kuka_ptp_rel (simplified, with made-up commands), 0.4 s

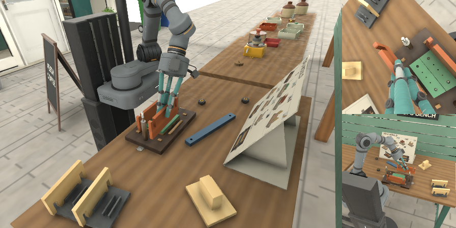R joints -78 109 15 105 -52 55 66, 382 -171 129, 3 -53 -85, -100 -3 -1, 19. Torso joints 671. Base. Camera 746 -681 546, -45 69 -56, 85 52 -4

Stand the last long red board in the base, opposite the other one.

PTP_REL {A1 -7.54, A2 -2.36, A3 0.91, A4 3.40, A5 -3.51, A6 3.32, A7 12.42}
GRIP(9.6)
